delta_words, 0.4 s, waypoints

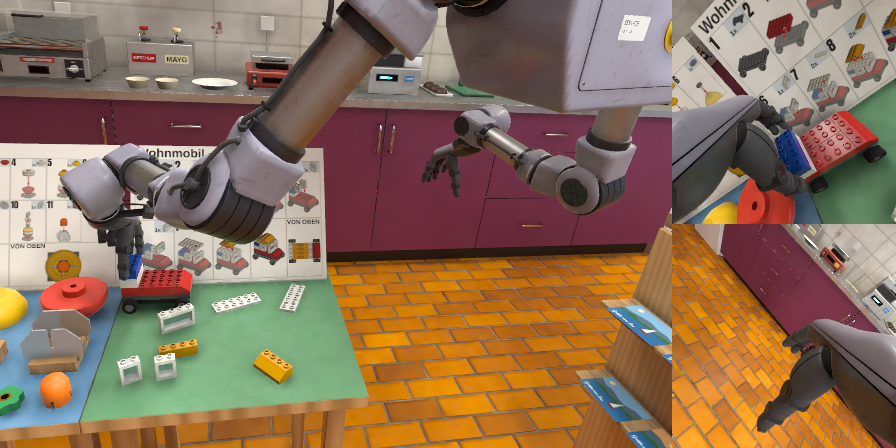R 315 448 1223, 0 100 0, -52 0 86, 96, tips 15 -12 123, 26 105 124, 5 106 125, -16 106 122, -40 102 103. L -367 503 829, 0 100 0, 16 0 -99, 76, tips 15 -1 124, 25 -92 126, 5 -92 125, -12 -42 59, -27 -39 54. Base. Camera 597, 3 43 90, 100 -7 0

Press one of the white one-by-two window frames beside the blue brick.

R down 1 near 1 L right 13 up 32 near 40 ccw 5 close 7t500495500i500504500m500505500r500502506l500501506 B500500500
